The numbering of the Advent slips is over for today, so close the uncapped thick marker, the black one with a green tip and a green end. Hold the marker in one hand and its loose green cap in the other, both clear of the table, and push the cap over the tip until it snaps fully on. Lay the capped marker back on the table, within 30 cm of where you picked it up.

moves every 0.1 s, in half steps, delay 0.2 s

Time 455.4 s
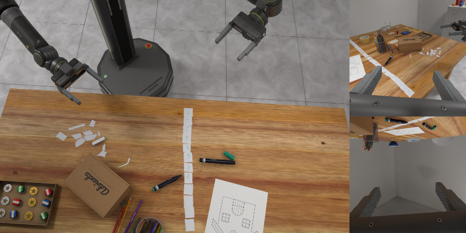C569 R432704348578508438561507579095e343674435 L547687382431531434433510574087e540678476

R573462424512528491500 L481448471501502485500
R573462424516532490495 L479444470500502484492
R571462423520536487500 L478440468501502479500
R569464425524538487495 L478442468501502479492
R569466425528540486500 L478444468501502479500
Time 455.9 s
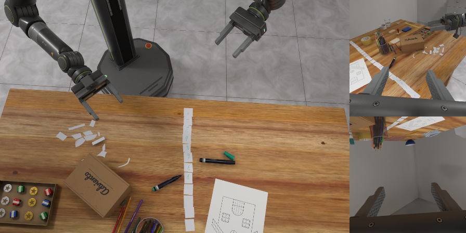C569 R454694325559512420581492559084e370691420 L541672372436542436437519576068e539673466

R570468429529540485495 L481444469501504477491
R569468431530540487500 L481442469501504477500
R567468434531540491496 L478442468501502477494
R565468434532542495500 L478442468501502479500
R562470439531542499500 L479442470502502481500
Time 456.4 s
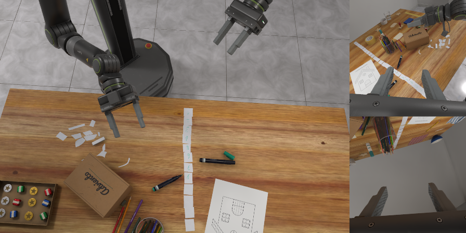C569 R473685304529530409593470520070e407693401 L536657363445556438444530577045e536663453

R561470443530540508500 L481444471502502481500
R556470449532538513500 L482448473500502484500
R548470458531536518500 L483452477499502488500
R540472468530534522500 L485460481500502492500
R531468483528530523500 L488466484501502494500
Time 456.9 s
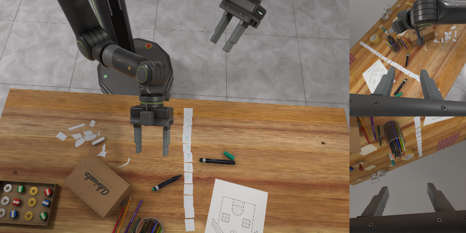C569 R488679288496554416595475479070e436678383 L531644354453564440451537579045e534653443

R520462500524526523500 L489470488501500494500
R510470508517518519500 L493480495
R502482508 L496490501
hold
hold
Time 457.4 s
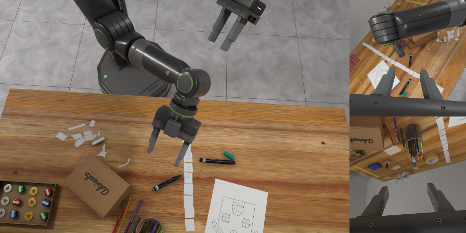C569 R495672285466566433589500455070e459649371 L529637350456567441453539579045e533645438

hold
L499498504
hold
R496494509
hold
hold
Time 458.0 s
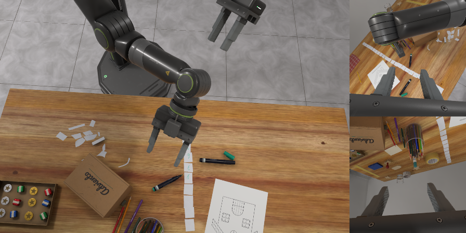C569 R495672285467567433589500455070e459649371 L529637350456567441453539579045e533645438

hold
hold
R499500504 L501500504
R499504504e507492496 L499506504e504500499
R499512504e507502496 L499514504e504510499
R499520504e507512496 L499522504e504518499
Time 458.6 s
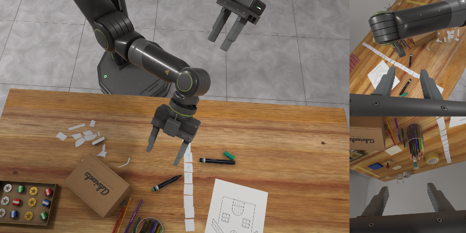C569 R494672285467567433589500455070e459649371 L529638350456567441453539579045e533645438

R499530504e507520496 L501530504e506526499
R499536504e505526497 L501536504e504532499
R497542505e505528497 L498544502e502536500
R497542505500500500500e506526499 L499544504e500536500
R497538505e505524497 L499540504e502534500
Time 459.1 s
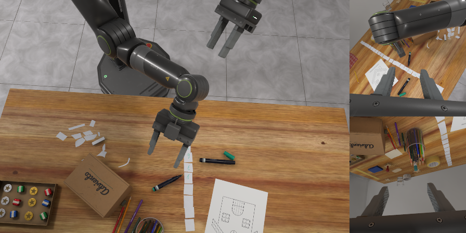C569 R494682285467567433589500455070e459658371 L529647350456567441453539579045e533654438

R499534504e507524496 L499536504e504532499
R499534504e507526496 L499536504e504532499
R499532504e505526497 L499534504e503530497
R497532505e505526497 L499532504e505530497
R497534505e505526497 L499534504e504532499
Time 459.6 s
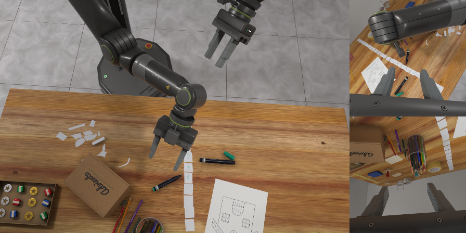C569 R494692285467567433589500455070e459666371 L529657350456567441453539579045e532663438

R497536505e505526497 L499536504e504532499
R499534504e505526497 L498536502e504532499
R499534504e507526496 L498536502e504532499
R499534504e505526497 L499536504e504532499
R499534504e505526497 L501536504e504532499
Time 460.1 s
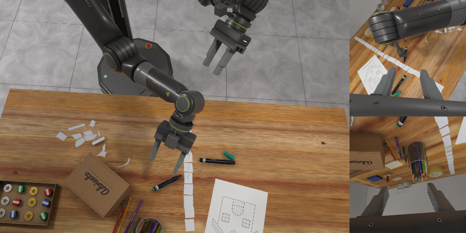C569 R494702286467567433589500455070e459677371 L529668350456567441453539579045e532673438

R499534504e505528497 L499536504e504532499
R499534504e505528497 L499534504e504532499
R497534505e505528497 L499534504e504532499
R497534503e505526497 L501536504e504532499
R497534503e505526497 L501536504e504532499
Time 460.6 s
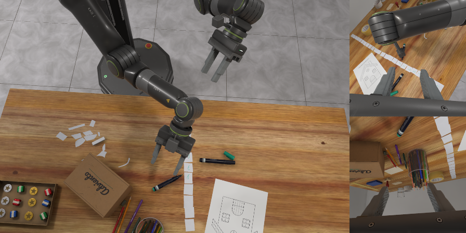C569 R494713286467567433589500455070e459689371 L529679350456567441453539579045e532686438

R499534504e505526497 L498536502e504532499
R499534504e506526499 L498534502e504532499
R499532504e505526497 L499534504e504532499
R499534504e505528497 L499536504e504532499
R499534504e505528497 L499534504e504532499
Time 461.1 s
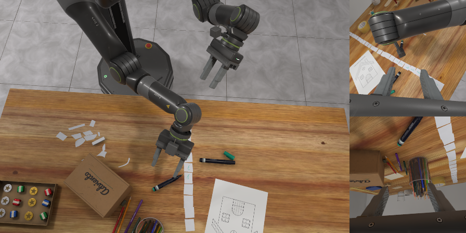C569 R494724285467567433589500455070e459699371 L529689350456567441453539579045e532696438

R499534504e505528497 L498534502e504532499
R499536504e505528497 L500538502e504534499
R497536503e505528497 L501538504e504534499
R498534502e505528497 L499534504e504532499
R499536504e505530497 L499536504e504536499
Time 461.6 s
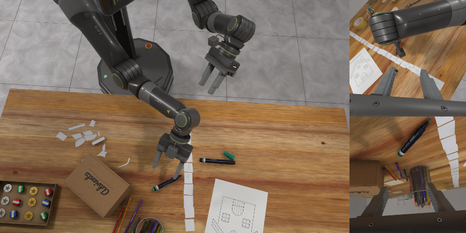C569 R494734286466567434589500455070e459710371 L529700350456567441453539579045e533706438

R499536504e506532499 L498538502e504536499
R497534505e505532497 L498536502e504534499
R497528503e505528497 L499530504e505530497
R498522502e505522497 L499522504e505524497
R499514504e505512497 L501514504e506514499
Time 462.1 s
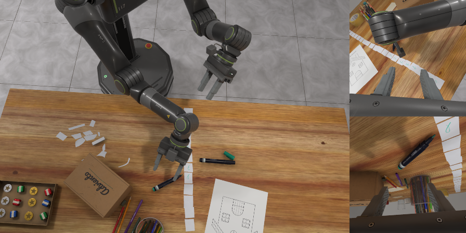C569 R494744286466567434589500455070e459720371 L529710350456567441453539579045e533717438

Re506502499 L500506502
hold
hold
R494516491
R487534478 L499500504
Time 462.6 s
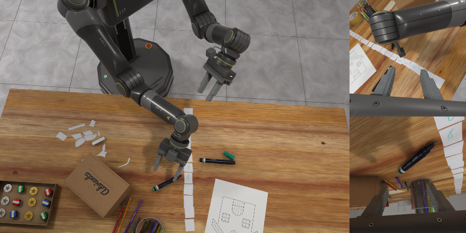C569 R494746286466567433589500455070e459723371 L529712350456567441453539579045e533719438

R481546469
R482552467502498500500
R485544477
R489530488
R493524497
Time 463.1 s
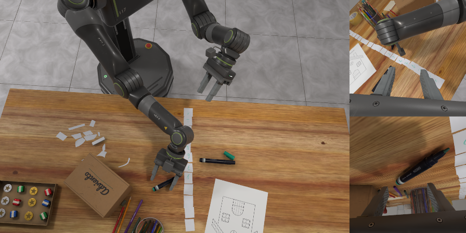C569 R491758277467567434589500455070e458719368 L529712350456567441453539579045e533719438

R496516501
R497508505
hold
hold
R495496507500500500460
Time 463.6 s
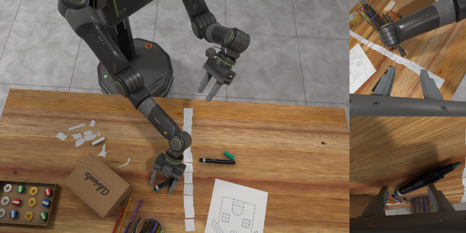C569 R490763276467567434590500455070e460716367 L529712350456567441453539579045e533719438

R495496507500500500460
R495494507498500500460
R495494507498500500460
R495496507500500500460
R495496507500500500464
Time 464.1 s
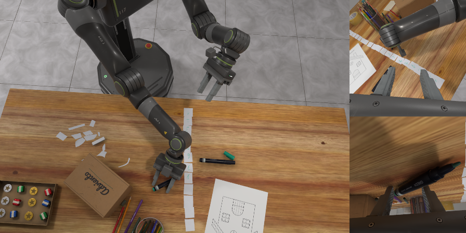C569 R490763276467567434589500455043e460716367 L529712350456567441453539579045e533719438

hold
hold
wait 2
R498478509
R501456514502500498500
R509442531511502485500
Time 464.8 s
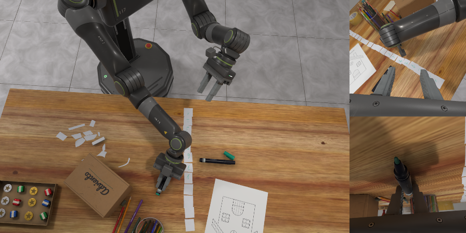C569 R490762276467567434589500455016e459717367 L529712350456567441453539579045e533719438

R517440549522504470500
R526448560528504461500
R530458563530504459500
R533468566532504458500
R536472568534504458500
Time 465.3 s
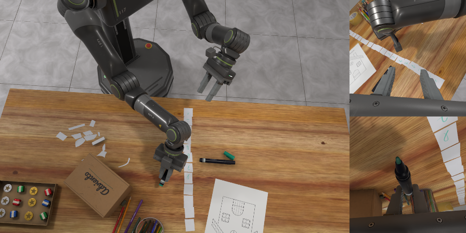C569 R495749286483583446587487453016e453722366 L529712350456567441453539579045e533719438

R536476568534504458500
R536476568534504458500 L499500504500502500500
R536478570534506458500
R539478571533506456500
R539476571533504456500
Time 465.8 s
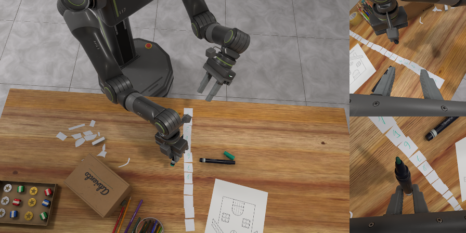C569 R504743302514594470578471444016e448723364 L529712350455567441454539580045e533719438

R541474573533504456500
R541476575533504456500
R541474575531504456500
R540468579532504458500 L498498502
R540466577531504462500
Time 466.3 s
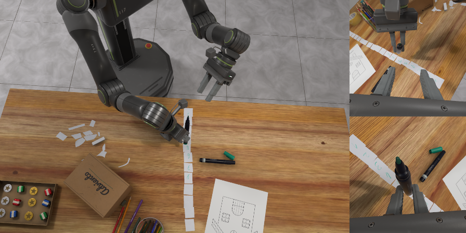C569 R516736323555584498559460430016e439732364 L529712350455567441454539580045e533719438

R533470564523504472500
R525478546513502485500
R514486526
hold
hold
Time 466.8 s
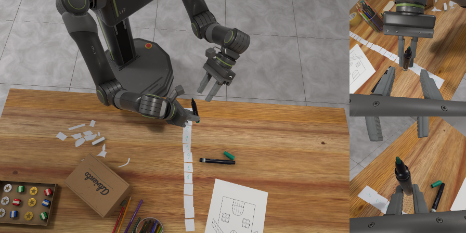C569 R524730339574567511547461421016e438738368 L529712350455567441454539580045e533719438

R498498502
hold
hold
L499498506
L500496508
hold
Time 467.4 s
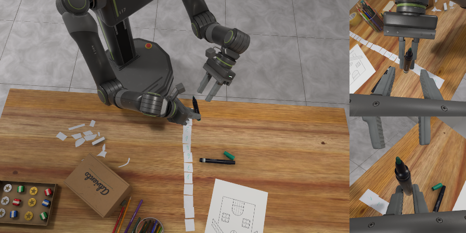C569 R525729340574567511547461421016e439738368 L528712350455567441454539580045e533719438

hold
hold
L492512492498500500495
L485526479498500498500
L479534472
L477534468498500498500
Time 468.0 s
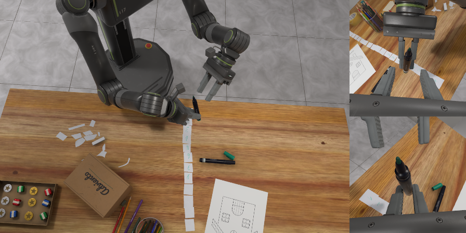C569 R525729340574567511547461421016e439738368 L527714349455567441454540580045e531720437

L482528475
L486520485
L495510495
hold
hold
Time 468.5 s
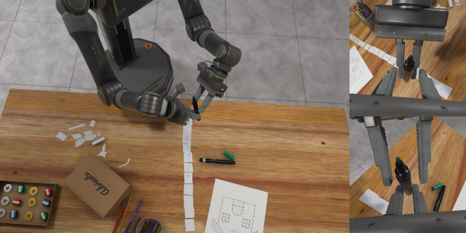C569 R525729339574567511547461421016e439738368 L523721342456567440455541579040e527721436

L499498504500500500460
hold
hold
hold
hold
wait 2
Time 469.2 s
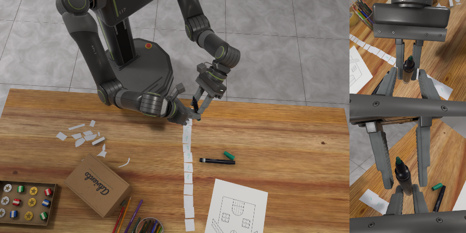C569 R525729340574567511547461421016e439738368 L523722342456567440455541579025e526721436

hold
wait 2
R500498502500500498526
hold
hold
L499498504500500500500
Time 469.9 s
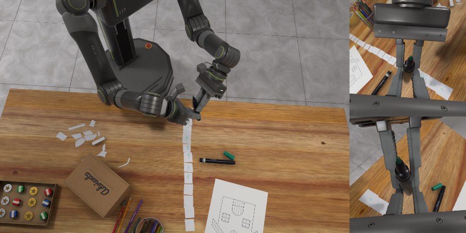C569 R525729339574566511547461421016e438738368 L523722342456567440455541579016e526721436

hold
hold
R499498504
hold
R492492502500500500497 L503492505500500498500
R479478497 L508484508499498496500
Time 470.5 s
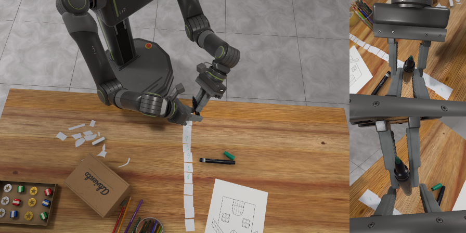C569 R525729339574566511547461421042e438738368 L523722342456567440455541579016e526721436

R475474489502510500500 L514476509499494488500
R485480479510528498500 L518468506500492480500
R504494472516542497500 L517466504500490473500
R523510472518546496495 L519466502499488469500
R535522474518548496492 L521468501499488469500
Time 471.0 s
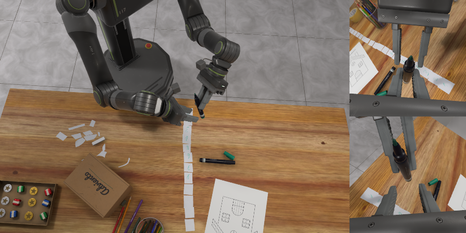C569 R521725335576565504534465413039e435737366 L526717343467571438456546577016e526719434

R543528472518548496500 L521468501499488469500
R547534473518548496500 L518466500501488469500
R549538473518548496500 L518466498501488469500
R552540474516548497496 L520462498499488469500
R555542473516548497500 L520462500499488469500
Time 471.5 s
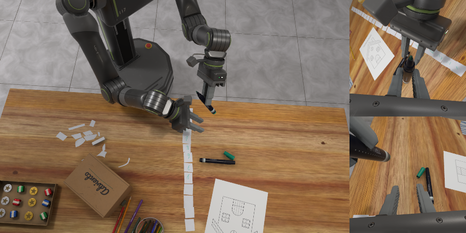C569 R532733327575563481491481402031e445741375 L532708342496577436463558572016e521714430

R557544473518546496500 L521462501500488471500
R557544471516544497500 L518462500500488473500
R550540475512538497500 L516464500499492478500
R539530481508526498500 L513470501501494485500
R524518488504514499500 L507480503500498492500
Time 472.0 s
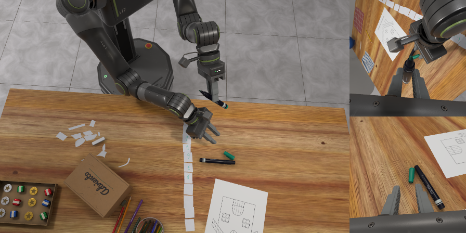C569 R547745318564566461450497413027e459737381 L537698341523574437472567569016e517708427

R510506498 L503490503
hold
hold
hold
hold
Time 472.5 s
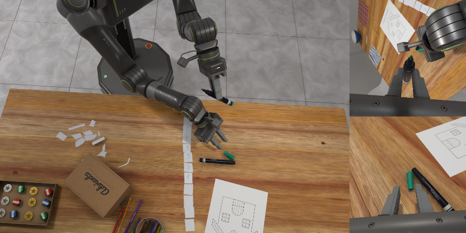C569 R551749316561566457442500418027e461734382 L538695341528573437475569568016e517707427

hold
R500498500
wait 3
R507510496
R516526490502500500503
R522538487
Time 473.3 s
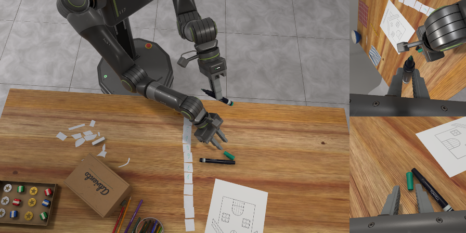C569 R552749315561566457442500418027e462733381 L538695341528573437475569568016e517707427

R521540485
R516532490
R507524496
R502518502
R500514502500500500470
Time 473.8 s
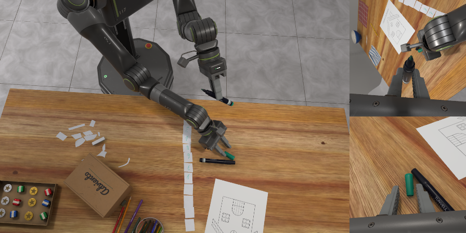C569 R557759311561567457442501418030e465728380 L539695341528573437475569568016e517707427

R498506498
R495502497
hold
hold
hold
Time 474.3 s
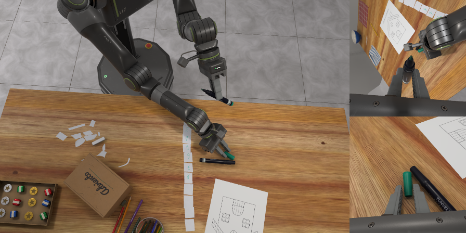C569 R557763310561567457442501418015e466726379 L538695341528573437475569568016e517707427

hold
R497496505
hold
R497496507
hold
R497498505
hold
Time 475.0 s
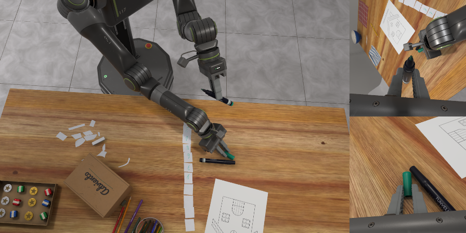C569 R557762310561567457442501418014e465727379 L538695341528573437475569568016e517707427

R497494503
R490476502
R482458504
R469436507508500500500
R458418514516498498500
R445410520526494496500
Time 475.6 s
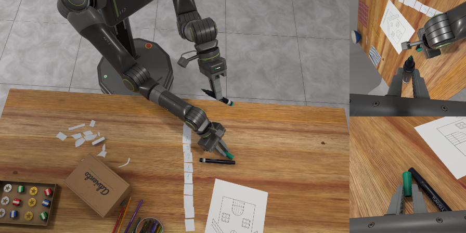C569 R555758310561567457442501418014e464729379 L538695341528573437475569568016e517707427

R438408526536494494500
R433406531542494495500
R432404536544492494500
R431404540546490494500
R432406542550490493500
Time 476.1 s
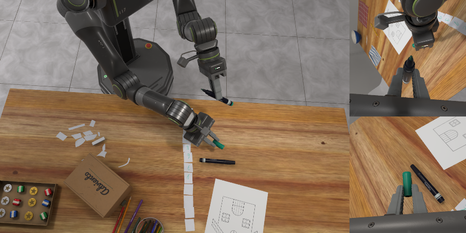C569 R538733317566573482446528420014e451726367 L538695341528573437475569568016e517707427

R432408544552490493500
R434406545552490493500
R437408547552492493500
R443410550552492493500
R450414550554490492500
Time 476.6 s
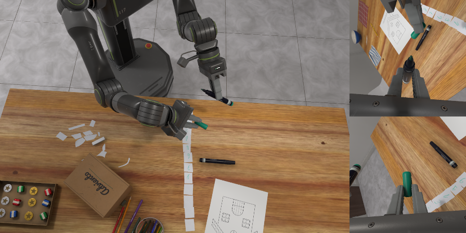C569 R520708328571568520456565438014e438715355 L538695341528573437475569568016e517707427

R458416550554490492500
R474422551552490493500
R493432551550492493500
R515456542536494494500
R529478530518496496500
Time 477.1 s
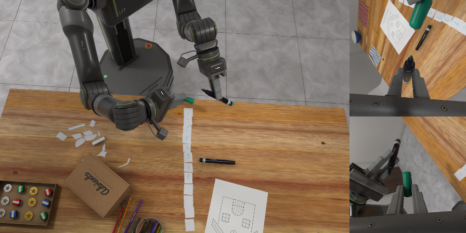C569 R510686341572544554465590472014e432710351 L538695341528573437475569568016e517707427

R522490518
R508496508
R499498504500502500500
hold
R498498502500500500500
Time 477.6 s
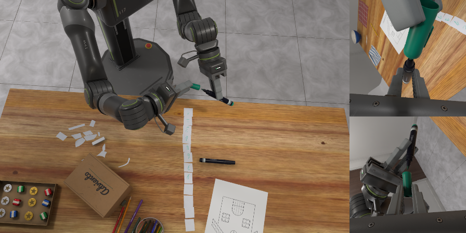C569 R514682346571536560468593483014e435710352 L539695341528573437475569568016e517707427

hold
R503498503
R509502502499502504500
R516506500498506511500
R520510500498506511500
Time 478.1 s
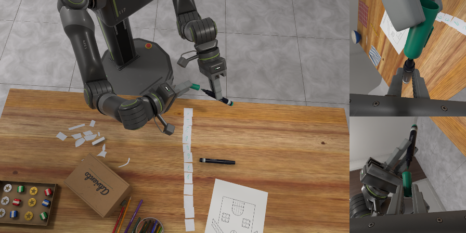C569 R514682345571536560467593484014e435710352 L538695341528573437475569568016e517707427

R520510500
R516510500498502502500
R515508501
R511506502500500500500
R509504502502498498500
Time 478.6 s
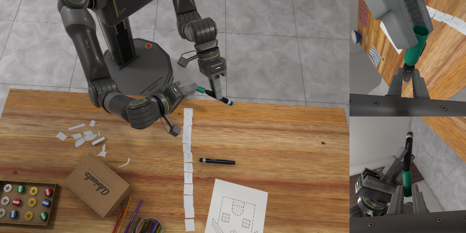C569 R519685344571541557461591484014e440709353 L539695341528573437475569568016e517707427

R507502503499498496500
R507500503499500496500
R507498503499500494500
R505496505
R503492505500502502500
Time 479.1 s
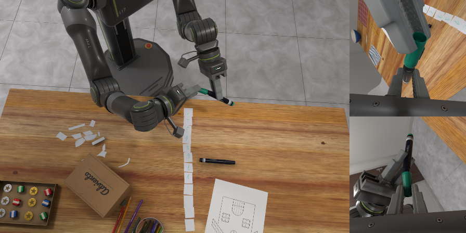C569 R521686344571539559464592484014e441709354 L539695341528573437475568568016e517707427

R506490507500504508500
R506490507499506515500
R504492507500506518500
R503494505500506518500
R503498503501506514500
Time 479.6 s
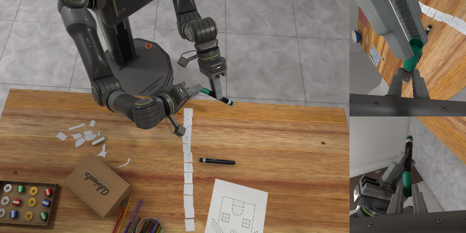C569 R522685344570543557457589484014e443707354 L539694341528573437475569568016e517707427

R504502501500504508500
R506504501
R505502503
hold
R501500504
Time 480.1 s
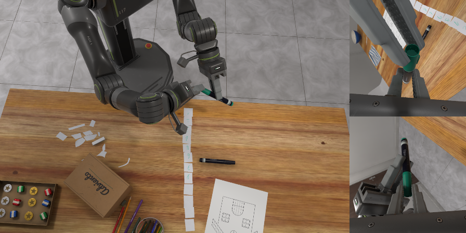C569 R524686344567551554447584486014e446704354 L539695341528573437475568568016e517707427

hold
L497496503
R507502503 L493494504
R511504502 L489490505
R513506501 L485488505
R515508501 L479486507
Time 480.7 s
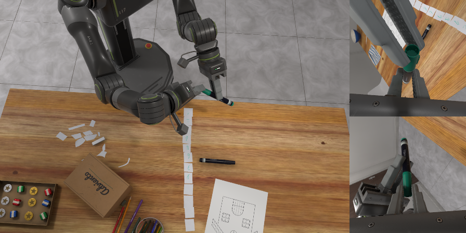C569 R524686344567551555447584486014e446703355 L539695341529573438474568568016e517707427

R515508501 L477484505
R516508500 L474484504
hold
R515508503
L479484505
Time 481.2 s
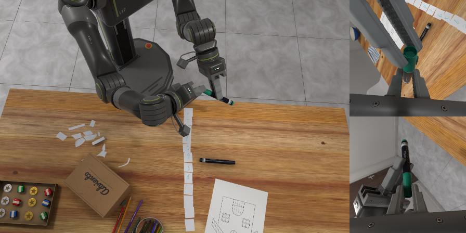C569 R525686344566551555447584486014e447702355 L539695341530573439473568568017e516706427

hold
R511506504
R507504505 L484488502
R501502504 L490490500
R497498507 L496494501
R495496507 L503498503
R495496507
